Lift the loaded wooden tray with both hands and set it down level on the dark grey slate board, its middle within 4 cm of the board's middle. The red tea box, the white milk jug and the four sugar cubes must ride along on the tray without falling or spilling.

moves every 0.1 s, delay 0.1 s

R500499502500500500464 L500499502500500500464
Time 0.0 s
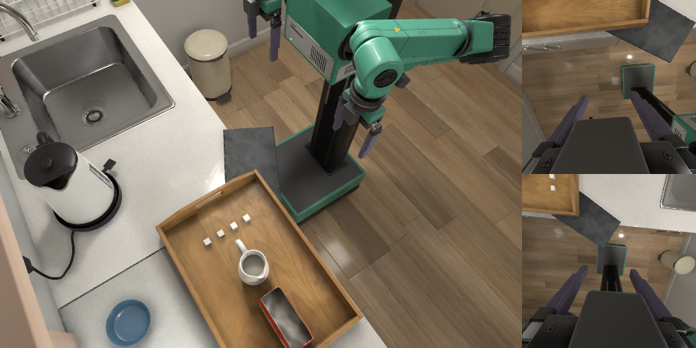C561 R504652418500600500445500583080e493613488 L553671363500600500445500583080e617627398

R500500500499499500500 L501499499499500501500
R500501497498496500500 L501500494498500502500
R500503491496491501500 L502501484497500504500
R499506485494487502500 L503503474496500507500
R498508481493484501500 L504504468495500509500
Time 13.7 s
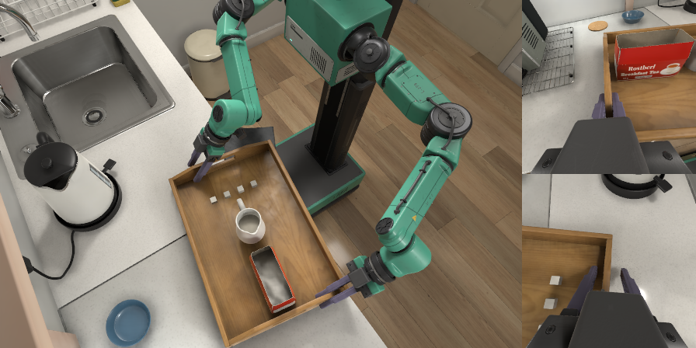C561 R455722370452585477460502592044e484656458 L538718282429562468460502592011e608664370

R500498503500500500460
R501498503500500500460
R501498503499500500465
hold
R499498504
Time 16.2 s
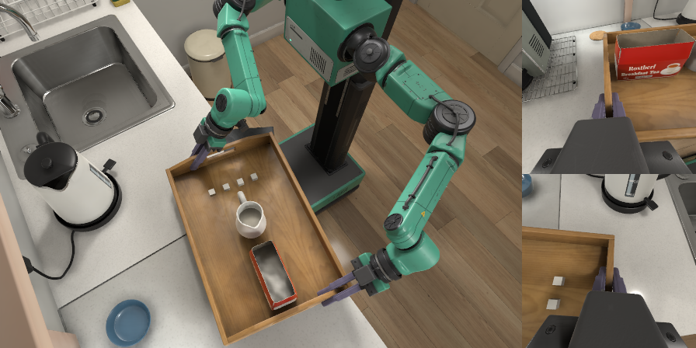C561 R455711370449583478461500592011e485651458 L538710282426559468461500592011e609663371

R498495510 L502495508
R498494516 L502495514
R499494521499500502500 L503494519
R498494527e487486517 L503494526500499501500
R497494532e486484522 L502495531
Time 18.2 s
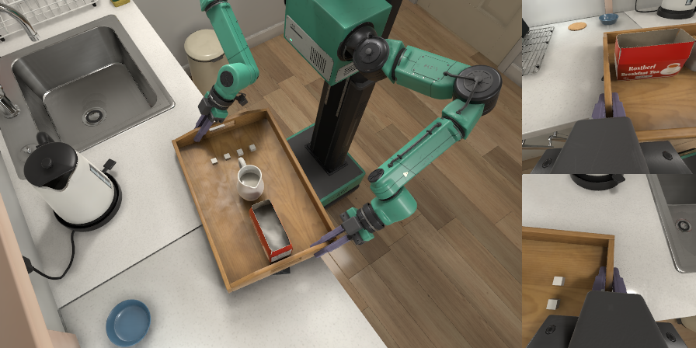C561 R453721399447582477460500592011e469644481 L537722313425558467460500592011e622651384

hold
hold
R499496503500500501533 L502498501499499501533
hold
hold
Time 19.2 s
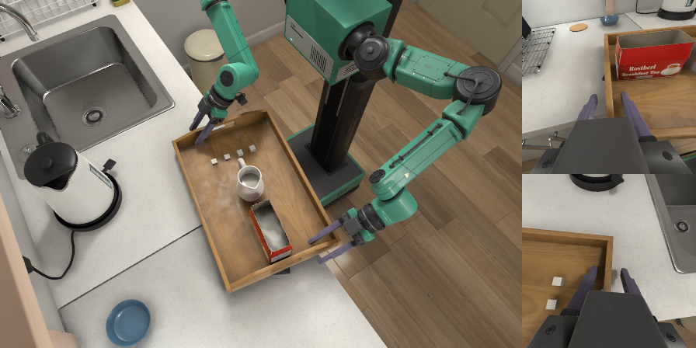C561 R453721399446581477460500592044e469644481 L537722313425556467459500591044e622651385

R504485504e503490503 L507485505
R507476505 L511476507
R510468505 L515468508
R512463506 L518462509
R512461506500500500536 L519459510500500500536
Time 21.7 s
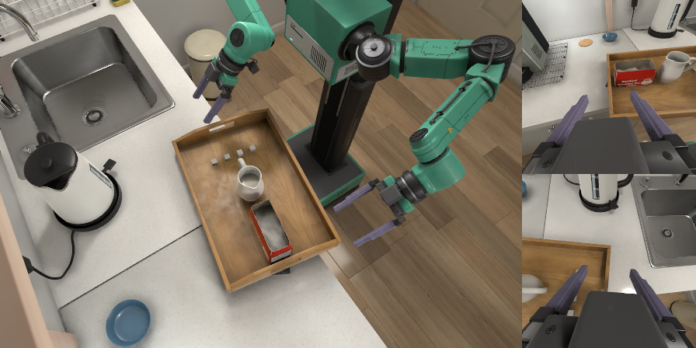C561 R462692403446581477460500592080e474630488 L551692319425557467459500591080e632647404

hold
hold
hold
hold
hold
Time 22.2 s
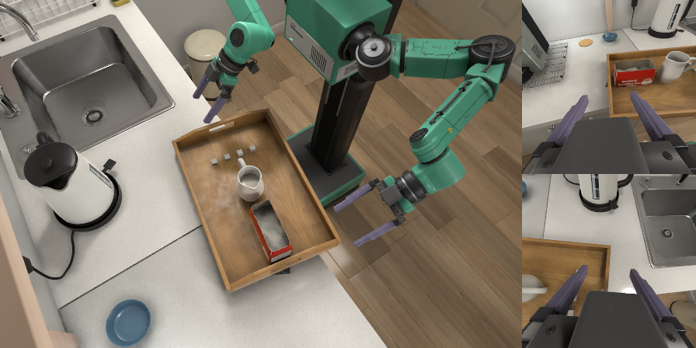C561 R462692403446581477460500592080e474630488 L551692319425557467459500591080e632647404

done
